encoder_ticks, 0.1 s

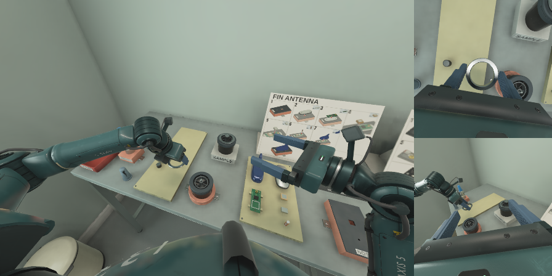R joints 5 22 2 144 -115 69 -17, 390 -103 265, 58 79 -19, 81 -59 1, 110. L joints 58 53 -64 125 -124 85 52, 443 185 114, 39 -9 -92, -23 -97 0, 71. Torso joints 442. Base. Camera 113 14 519, 75 12 -65, 16 -99 0
2106,2293,2076,3682,745,2829,1857,110,2704,2656,1323,3470,634,3018,2639,71,442,0,0,2048

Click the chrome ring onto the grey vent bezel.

2106,2294,2077,3682,745,2830,1857,110,2711,2568,1298,3508,594,3092,2732,58,442,0,0,2048
